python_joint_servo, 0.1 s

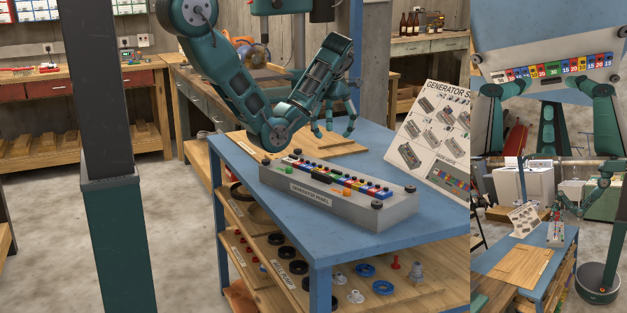R joints -10 26 113 37 -112 143, 479 130 200, 0 0 -100, -35 -94 0, 64, tips 0 -40 153, 35 20 153, -35 20 152. Torso joints 713. Base. Camera -113 -959 576, 26 90 -34, 95 -30 -6
arm.servo_j([-0.167, 0.456, 1.968, 0.643, -1.946, 2.488])
arm.gripper.move(0.064)
arm.move_thumb(0.000, -0.040, 0.153)
arm.move_index(0.035, 0.020, 0.153)
arm.move_middle(-0.035, 0.020, 0.152)
torso.move(0.713)
base.move(0.000, 0.000, 0.000)

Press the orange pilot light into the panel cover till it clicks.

finish()
